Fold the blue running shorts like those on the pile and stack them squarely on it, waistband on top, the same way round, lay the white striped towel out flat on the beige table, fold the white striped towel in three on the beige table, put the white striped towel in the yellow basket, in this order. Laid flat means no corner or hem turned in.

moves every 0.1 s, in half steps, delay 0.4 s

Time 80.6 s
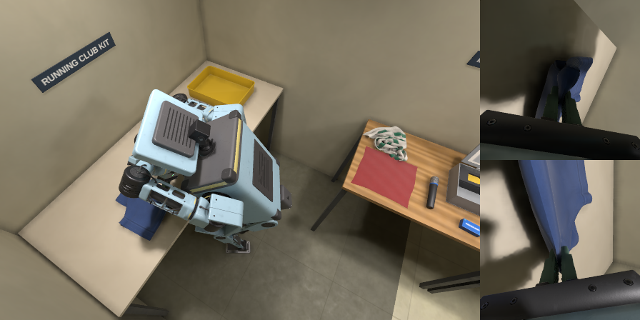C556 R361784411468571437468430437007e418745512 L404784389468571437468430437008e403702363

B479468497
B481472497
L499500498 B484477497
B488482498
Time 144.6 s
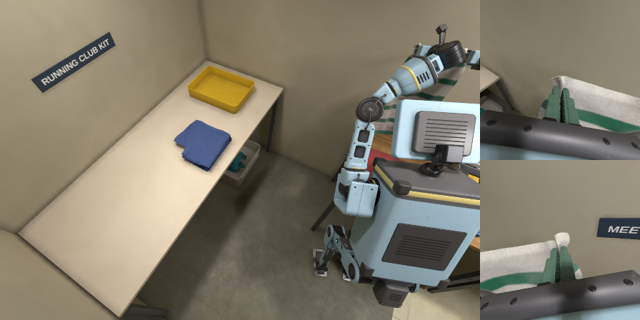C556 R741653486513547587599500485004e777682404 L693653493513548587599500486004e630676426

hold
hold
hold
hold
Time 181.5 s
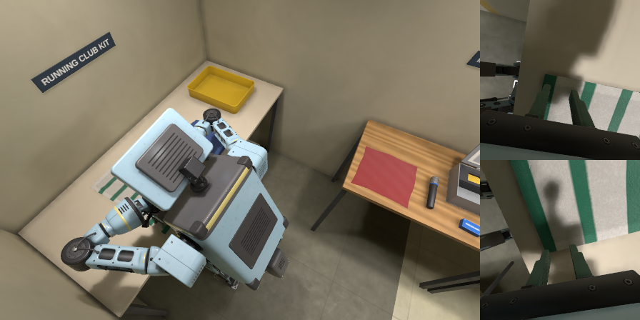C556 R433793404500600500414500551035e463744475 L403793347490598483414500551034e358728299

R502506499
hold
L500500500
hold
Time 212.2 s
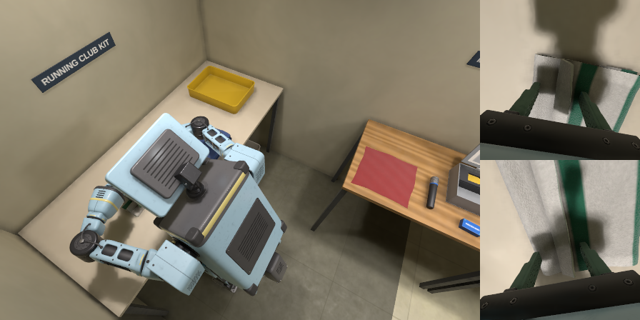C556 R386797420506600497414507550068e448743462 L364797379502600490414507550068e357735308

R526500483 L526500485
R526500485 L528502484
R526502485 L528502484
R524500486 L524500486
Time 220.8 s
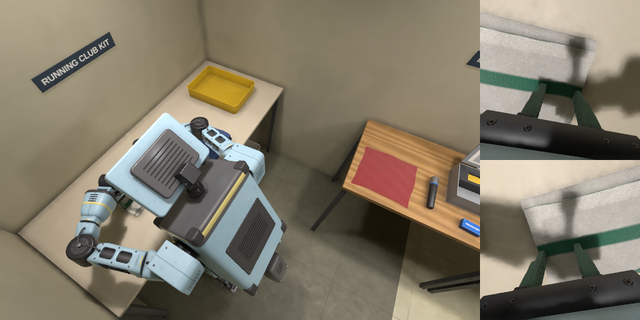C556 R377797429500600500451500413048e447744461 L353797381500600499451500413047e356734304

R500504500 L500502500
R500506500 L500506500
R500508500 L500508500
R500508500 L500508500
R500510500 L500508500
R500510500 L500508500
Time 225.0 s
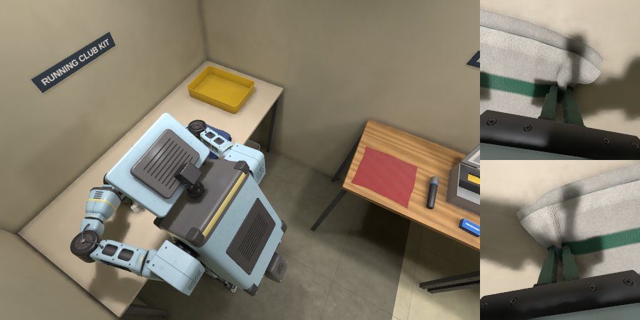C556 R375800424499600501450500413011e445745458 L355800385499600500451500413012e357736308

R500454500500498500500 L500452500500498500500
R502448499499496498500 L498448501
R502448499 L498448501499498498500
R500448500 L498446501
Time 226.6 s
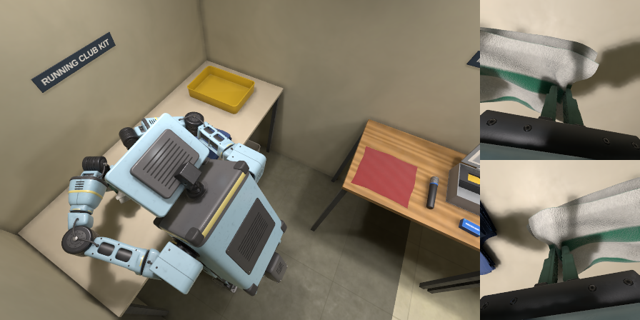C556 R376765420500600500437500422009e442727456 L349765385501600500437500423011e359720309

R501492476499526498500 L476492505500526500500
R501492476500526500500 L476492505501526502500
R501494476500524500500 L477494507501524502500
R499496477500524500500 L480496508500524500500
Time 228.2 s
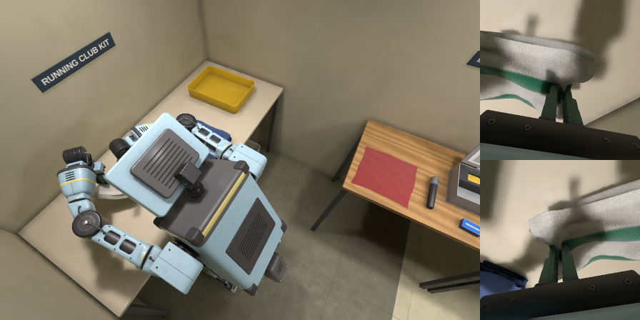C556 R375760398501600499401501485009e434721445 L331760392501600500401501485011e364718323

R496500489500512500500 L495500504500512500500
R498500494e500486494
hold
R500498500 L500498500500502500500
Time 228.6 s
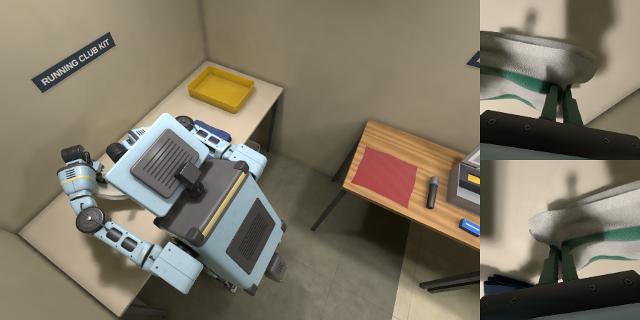C556 R373760393500600500400500499008e431721441 L329760393500600500400500499011e365719327

hold
hold
hold
hold
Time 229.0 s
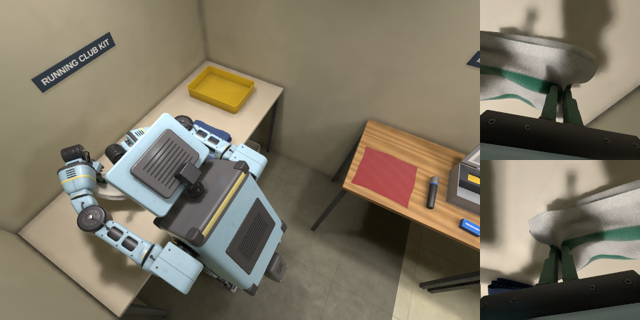C556 R373760393500600500400500502008e431719440 L329760393500600500400500502011e366719327

hold
R501494491 L499494492
R501488482 L500486483
R501480471 L500478472
R502474467 L501476465
R501472465 L501474465
R499474466 L502474467
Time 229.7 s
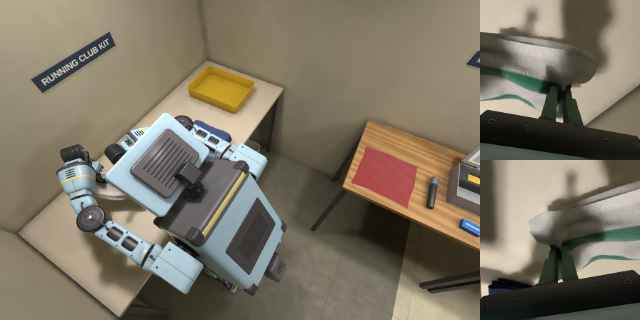C556 R373759391500600500400500501008e431719439 L328759392500600500400500502011e365718325

R500480474 L500480474
R501488482 L501486482
R501494491500502500500 L501492493
L499498498
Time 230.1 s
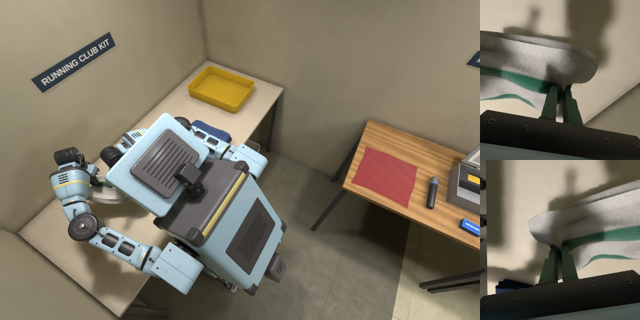C556 R373753383500600500400500501008e429715434 L329753384500600500400500502011e362715317

hold
hold
L500500500
hold
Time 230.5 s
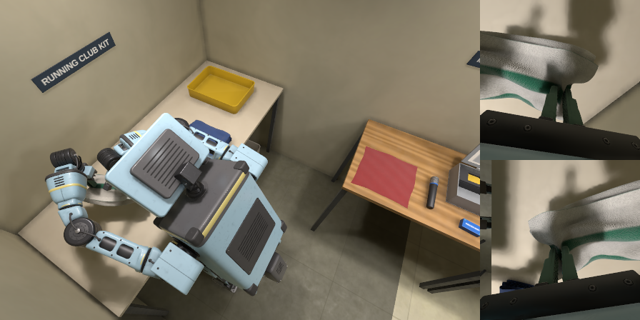C556 R373751381501600500400501502008e428714432 L329751382500600500400500502011e362715315

hold
B501498498
B502495496
B502491493
B503487489
B504483486
B505480484
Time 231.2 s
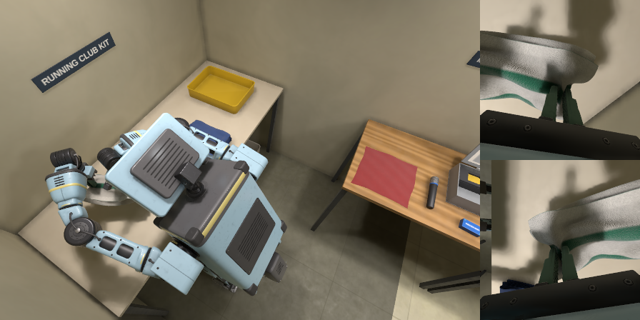C556 R373751382501600500400501502008e428715432 L329751383500600500400500502011e361715315

B506476481
B506474478
B507471476
B507469475
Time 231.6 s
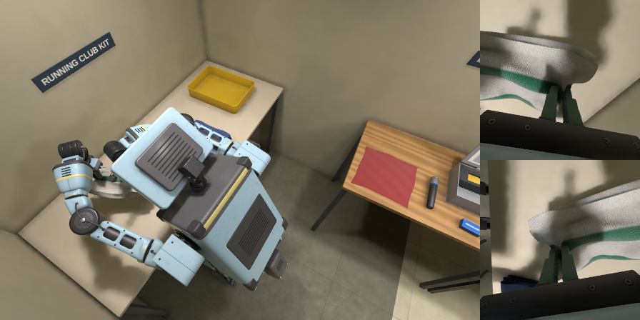C556 R377751394500600500400501506008e435715442 L333751397500600500400500507011e363715328

B508466473
R501500502 B508464471
B508463470
B508463469
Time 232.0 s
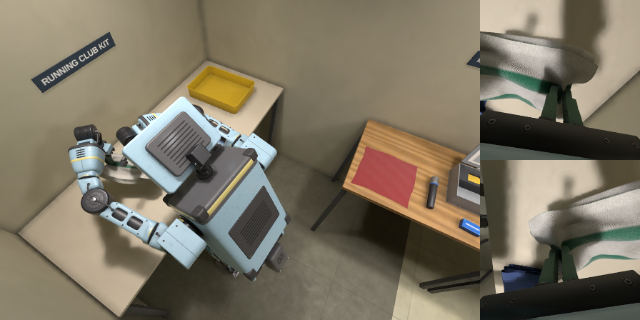C556 R386751414500600500401500513008e447715458 L342751420500600500401500514011e367715349

B509463469
B509462469
B509461469
B508461469
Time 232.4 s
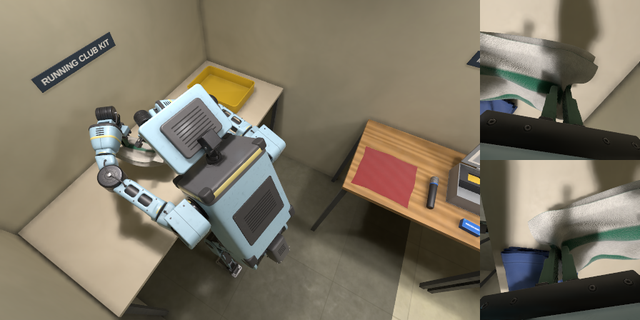C556 R397751435500600499402500521008e459715472 L354751445500600500402500521011e372715369

B508463470
B508464471
B508466472
B508468473
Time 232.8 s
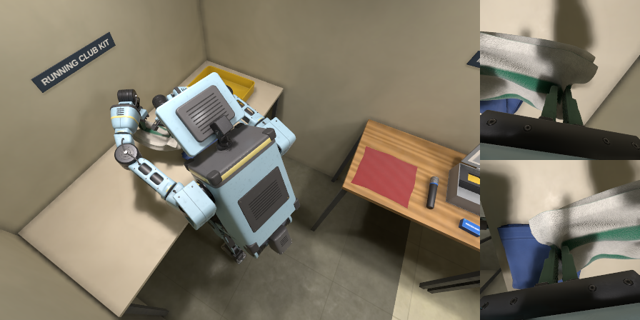C556 R415752463500600499405501532008e482715494 L372752477500600500405500532011e384715403

B507471475
B506473478
B506475480
B505479483
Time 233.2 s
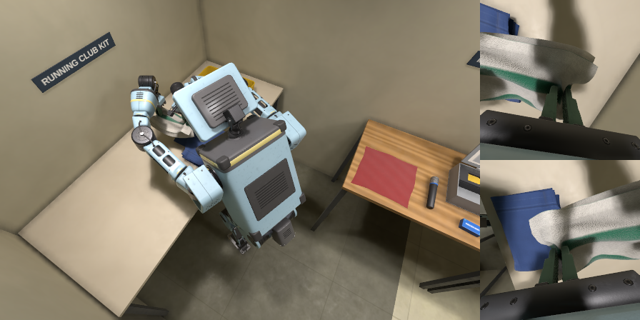C556 R429752481500600499408500539008e497715506 L388751498500600500408500539011e392715421

B504483486
B503486489
B503489491
B502493494
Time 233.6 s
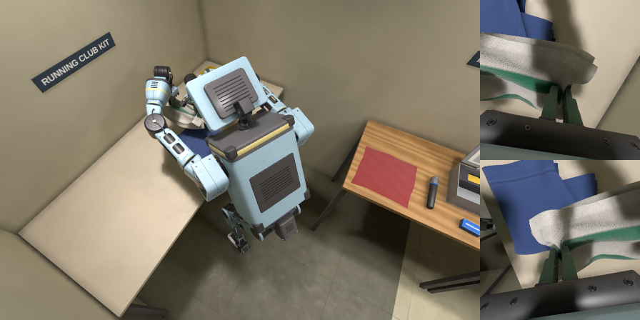C556 R444751497500600499411500545008e515715518 L404751517500600500411500546010e404715442

hold
B501498500
B503495500
B506490500
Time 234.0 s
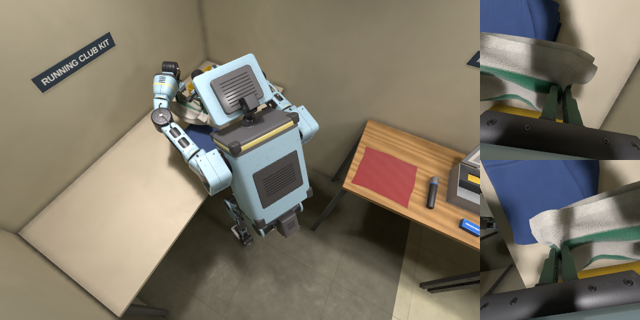C556 R450751503500600499412500548008e522715522 L411751525500600500412500548010e409715449

B510484500
B513480500
B515477500
B516473500
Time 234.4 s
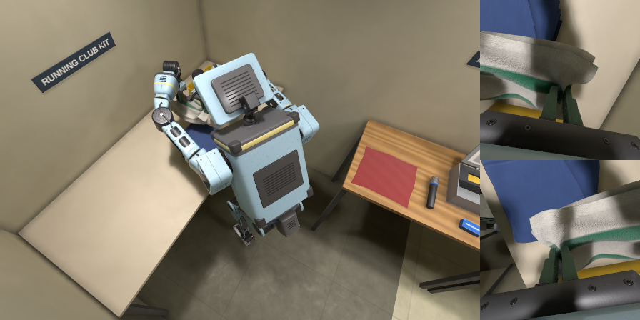C556 R450751504500600500412500548008e522715523 L411751525500600500412500548010e409715450

B518470500
B520468500
B521466500
B522464500
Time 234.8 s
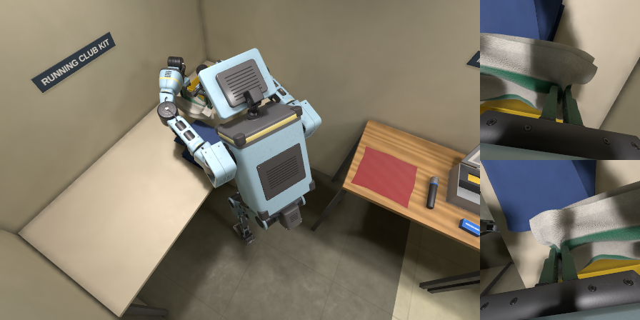C556 R455751514500600500412501548008e526715532 L416751535500600500412500548010e413715459

B523463500
B524463499
B523463499
B522464500
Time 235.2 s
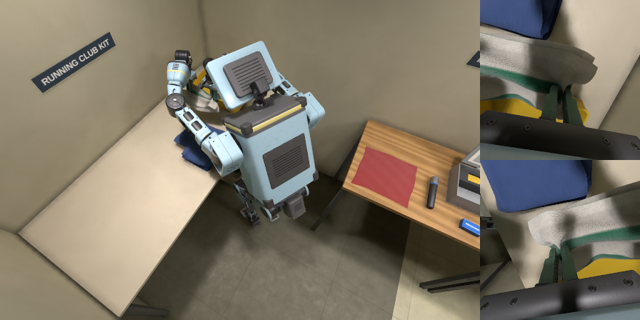C556 R463751532500600499412501548008e536715551 L424752553500600500412500548010e423715478

B521465500
B520467500
B519470500
B518473500
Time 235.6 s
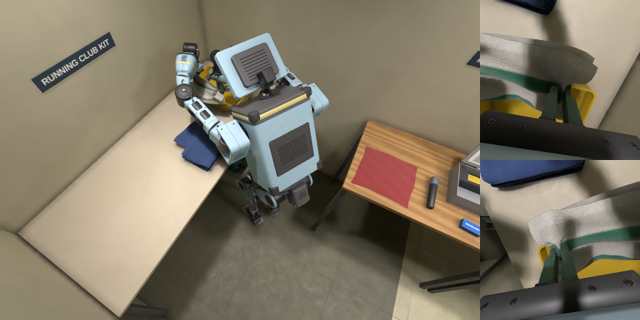C556 R471752547500600499412501548008e542715564 L432752569500600500412500548010e429715491

B515477500
B512480500
B509484500
B507489500
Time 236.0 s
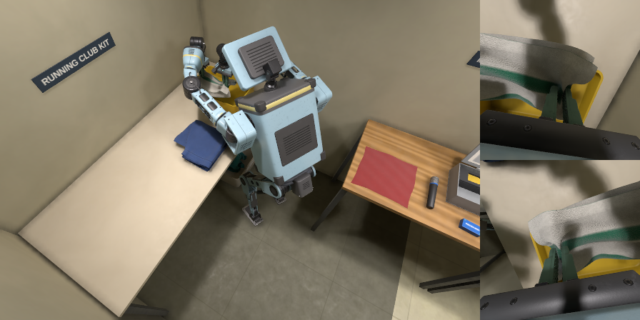C556 R479752563500600499412500548008e551715583 L440751585500600500412500548010e438715510

B504494500
hold
hold
hold
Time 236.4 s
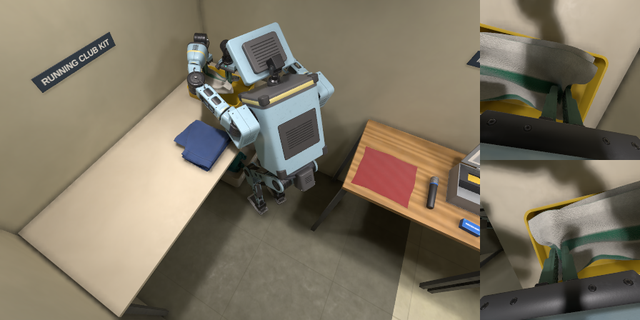C556 R483751570500600499412500548008e554715589 L444751592500600500412500548010e441715516

hold
hold
hold
hold
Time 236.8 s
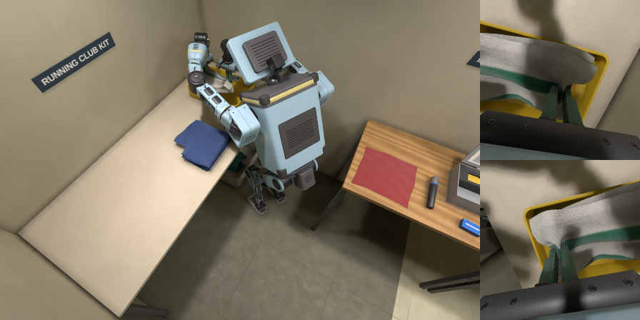C556 R483751571500600499412500548008e555715591 L444751593500600500412500548010e442715518

R502508506 L502508506
R504518511 L506518510
R509528516 L509528516
R509536518 L510534520
R509538516500502500500 L510538520
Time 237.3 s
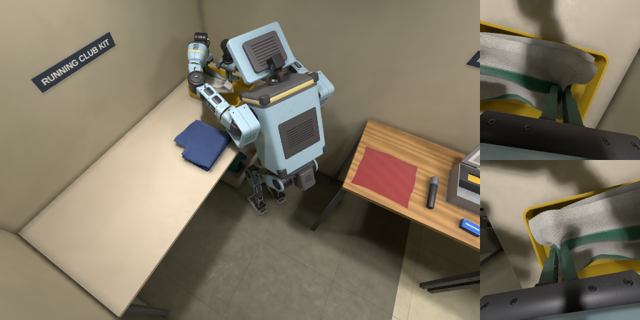C556 R483752571500600500412500548008e555715591 L444752593500600500412500548010e442715518

R507540517 L509540516
R506540515 L508540514
R507540512 L505540513501504502500
R506540509 L504540509
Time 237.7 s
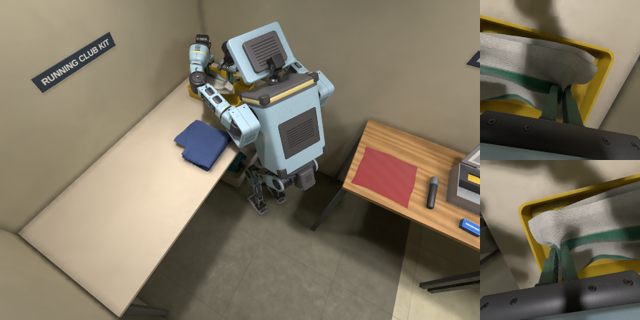C556 R485758575500600499412500548008e558719594 L446758596500600500412500548010e444718521

R505542507e505516507 L505542507
R504542505 L504542505
R502542506501502502500 L504544505
R502542506 L503542507
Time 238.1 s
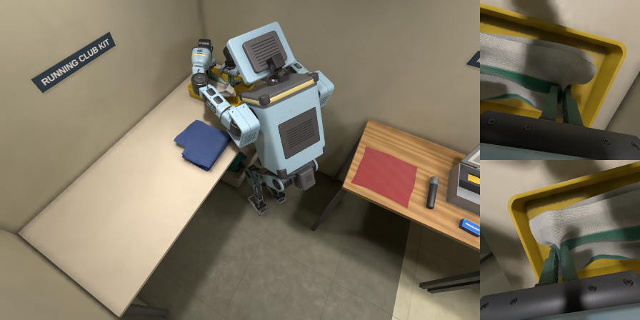C556 R486767578500600499413500549008e560725596 L447767599500600500413500549010e445723523

R505542507 L503540507
R506540510 L506540510
R508538514 L508538514
R512536519 L511538517
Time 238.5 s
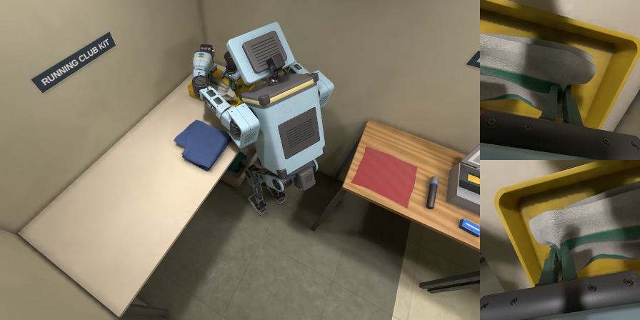C556 R487776579500600500413500549008e561729598 L448776601500600500413500549010e446728524

R513536521 L513536521
R512536519 L513536521
R511538517e509512505 L509536518
R507536512 L506534510
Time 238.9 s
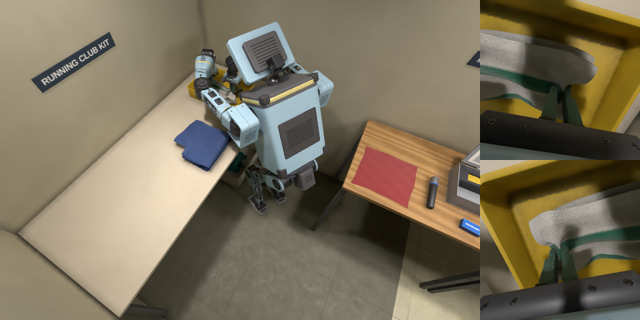C556 R488785582500600500413500549008e564734599 L449785603500600500413500549010e449732527

R503530507 L505532507
R501526504 L501526504
R501520502 L501518502
L500512500
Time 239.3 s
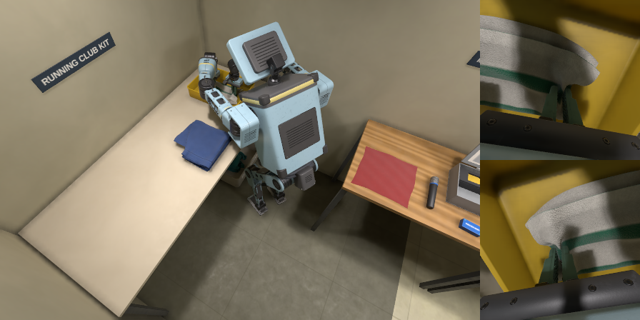C556 R490792585500600500413500549008e566737601 L452792607500600500413500549010e453735530

hold
R500506500
hold
hold
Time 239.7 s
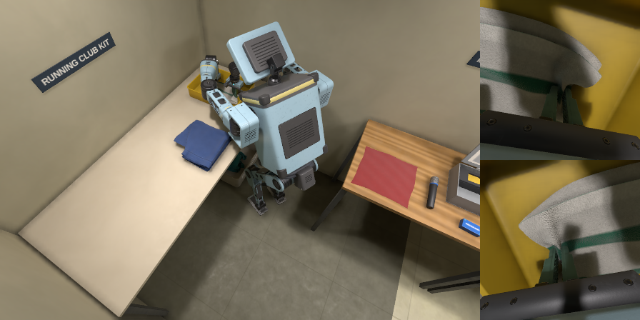C556 R491797586499600500413500549008e567739601 L452797608500600500413500549010e455738531

R500504500 L498502501
R500502500
hold
R499502498501500497505 L500502500500500500510
R503502497 L497502503
R507502495500500500507 L491502506
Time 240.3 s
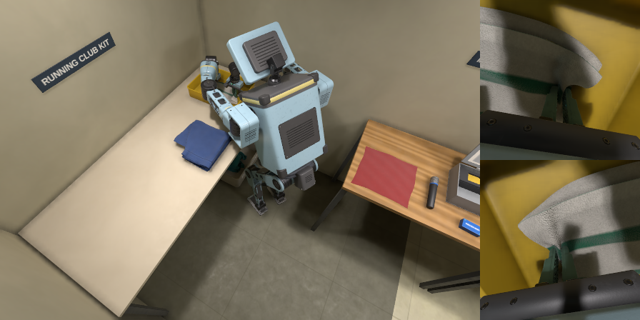C556 R491797586499600500413500549008e567739601 L452798608500600500413500549010e455738531

R509502494 L491500506499500498497
R509502496500500500507 L493500505500500500506
R509502494 L493502503
R507502495500500500507 L491502504500500500512
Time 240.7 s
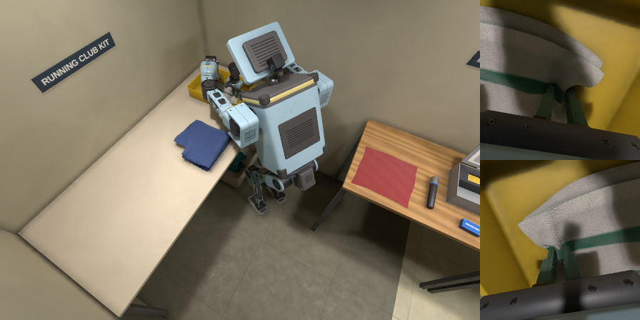C556 R492797586500600500413500549020e567739601 L451798608500600500413500549021e456738532

R507502495 L491500506
R507502497500500500507 L493500505500500500507
R509502496 L493502505
R507502497499500498507 L491502504500500500507
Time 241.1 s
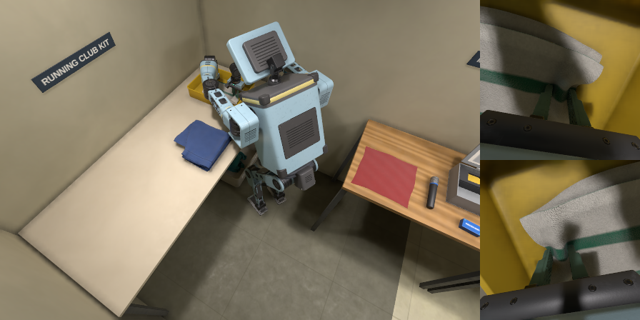C556 R493798585500600500413500549034e569740602 L450798609500600500413500549034e458739533

R507502495 L493502505
R507502495 L493502505
hold
hold
